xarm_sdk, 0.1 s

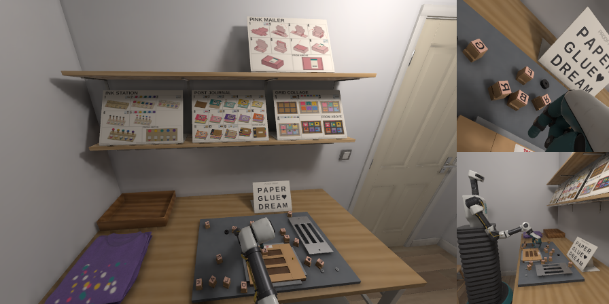R 537 -314 90, -6 -16 -99, 94 -35 0, 16, tips 14 25 124, 15 69 125, 6 43 70, -10 40 62, -22 39 57. Base. Camera 80 -29 757, 90 -24 -37, -26 -96 0
arm.set_servo_cartesian([537.4, -313.6, 89.8, 179.9, 9.5, 69.3])
arm.set_gripper_position(141)
arm.move_thumb(14.4, 25.4, 124.0)
arm.move_index(15.3, 69.2, 125.1)
arm.move_middle(6.4, 43.5, 70.3)
arm.move_ring(-9.8, 40.1, 61.9)
arm.move_little(-21.6, 39.1, 56.6)
base.move(0.0, 0.0, 0.0)

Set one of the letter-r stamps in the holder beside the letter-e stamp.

arm.set_servo_cartesian([582.0, -296.0, 90.9, 179.7, 5.2, 50.6])
arm.move_thumb(14.6, 25.2, 124.0)
arm.move_index(14.9, 68.9, 125.1)
arm.move_middle(6.4, 43.8, 73.7)
arm.move_ring(-9.8, 40.2, 63.2)
arm.move_little(-21.1, 39.2, 59.5)
base.move(0.1, 0.0, 0.0)
